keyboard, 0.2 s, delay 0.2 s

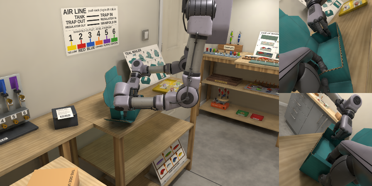R -32 599 1355, -4 99 -11, -26 -12 -96, 4, tips 15 33 124, 21 51 125, 5 52 124, -12 43 55, -28 40 51. L -80 607 1155, 4 100 4, 17 3 -98, 0, tips 14 -38 108, 21 -50 109, 5 -45 63, -12 -43 56, -28 -40 51. Base. Camera 638, 0 38 93, 100 0 0

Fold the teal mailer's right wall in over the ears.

R> r1 x4
